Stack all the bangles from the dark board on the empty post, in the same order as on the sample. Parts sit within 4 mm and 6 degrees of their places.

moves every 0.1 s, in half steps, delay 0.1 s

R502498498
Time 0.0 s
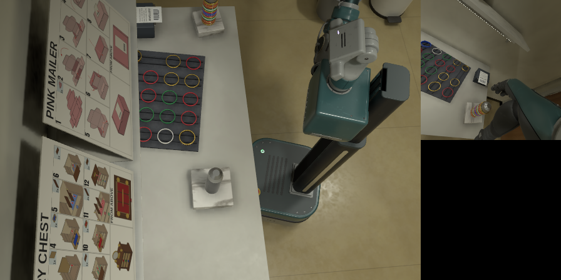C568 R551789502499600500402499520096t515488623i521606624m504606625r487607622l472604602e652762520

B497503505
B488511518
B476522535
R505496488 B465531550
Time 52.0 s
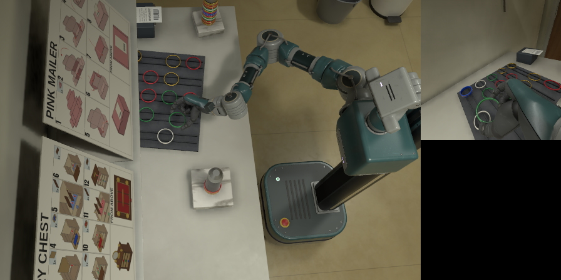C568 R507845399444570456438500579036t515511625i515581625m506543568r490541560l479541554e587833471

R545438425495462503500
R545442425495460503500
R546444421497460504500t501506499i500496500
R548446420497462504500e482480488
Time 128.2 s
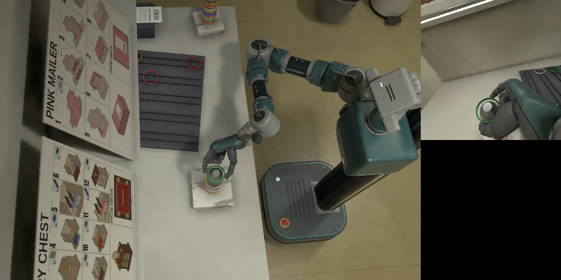C568 R536834351480564426403500526036t516512624i515582626m506543568r490542559l478540555e576831458

R502552498502500500500
R502546498
R502538498
R502530500
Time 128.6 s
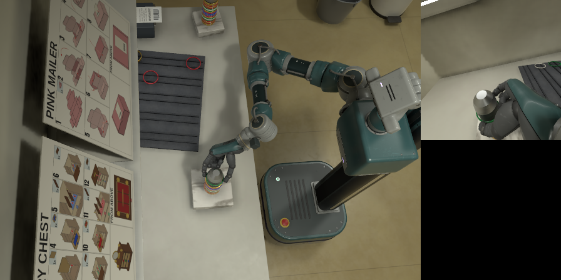C568 R536845351480564426403500526036t516512624i515582626m506543568r490542559l478540555e579835459

R502522498
R502514498
R502506498
hold
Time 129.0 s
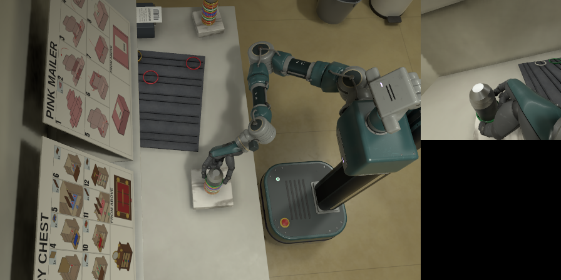C568 R536848351480564426403500526036t516512624i515582626m506543568r490542559l478540555e580837459

R502500498
hold
hold
hold
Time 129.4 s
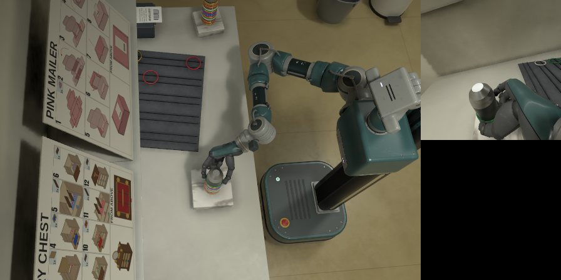C568 R536848351480564426403500526036t516512624i515582626m506543568r490542559l478540555e580837459

R504498501t500502500i500497500
R504498503t499500500i500499500
R503500505t500499500i500501500
R505500505t500498500i500502500
R508496514t500498500i500503500
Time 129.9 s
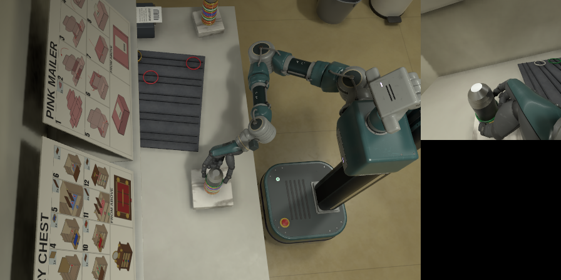C568 R536848352480564426403500526038t516510624i515583626m506543568r490542559l478540555e581837461

R509492526t500497500i500503500
R507490546t500492500i500508500m500500502r500500502l500500502e525478548
R500488561500502500500m500500504e535472560
R474494570500506498500m500500505e538476556
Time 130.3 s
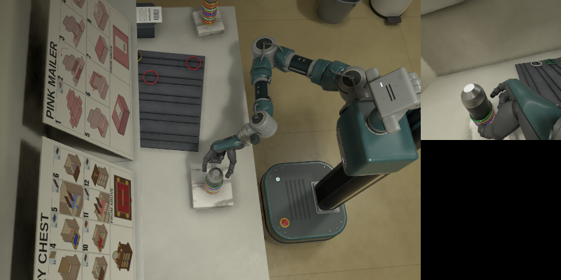C568 R537846362480564426404500527048t516503624i515590626m506543570r490541561l478540556e586834470

R446502569502512498500m500500504r500500502l500500502e530480543
R427510563502518498500e519486528
R420510558502520498500r500500502
R418510555502524498500m500500501r500500502l501500501
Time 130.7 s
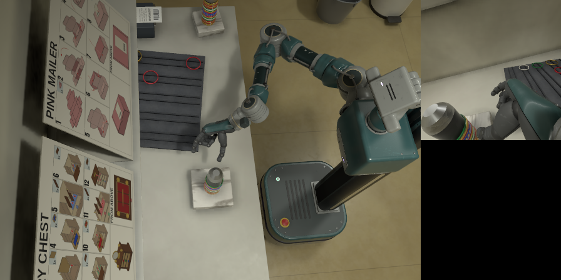C568 R525848374474565429407501536051t516502624i515592626m506543573r490541563l478540558e590831476

R418510557502528498500
R418512555504530499500
R418512555504530499500r500499501l500499501e485498485
R418510553504532499500e479496480
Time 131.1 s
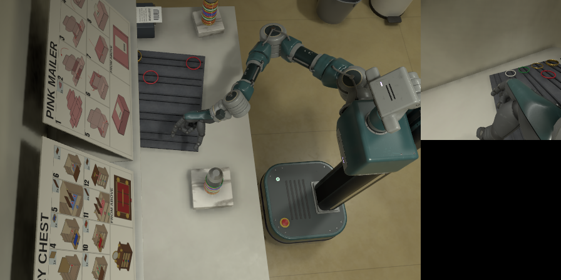C568 R506850387461567437415501553051t516502624i515592626m506543574r490541565l479540558e588831473

R418510553504532499500r500499501e478500475
R420512554502532498500e475502471
R418512555502532498500
R418512555504532499500l501500500
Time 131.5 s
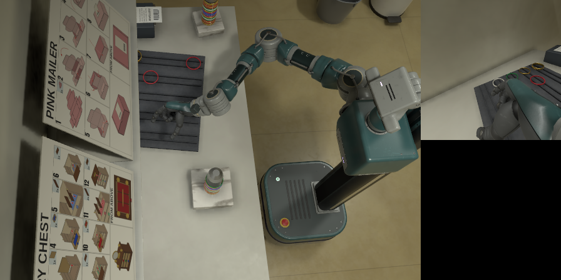C568 R485853401448569450432502573051t516502624i515592626m506543574r490540566l478539559e583831467

R418510553504530499500
R418510553504526499500
R418512553502524498500e467490451
R425522549502522498500e469490449
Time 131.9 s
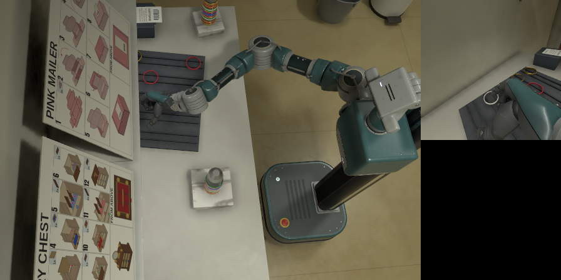C568 R469856412441571462446501584051t516502624i515592626m506543574r490540566l479539559e576830458

R437530541502518500500
R458542528502512500500
R477546516
R493540505
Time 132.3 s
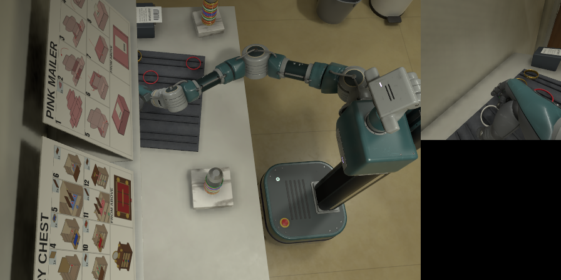C568 R456863421438572469456501590051t516502624i515592626m506543574r490540566l479539559e572831449

R500528500
R502514498
R502504498
hold
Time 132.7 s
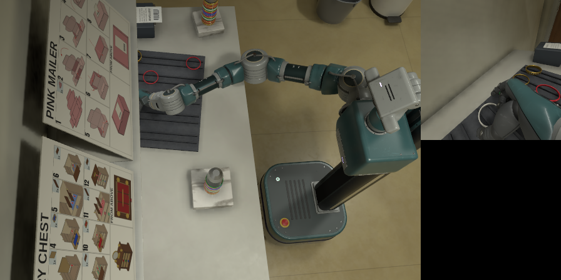C568 R455869421438572469456500590051t516502624i515592626m506543574r490540566l479539559e572833448

hold
R502514498t500507500i500496499
R502528500502500500500i500491499
R502530500i500490500
R502522498t500506500i500494500
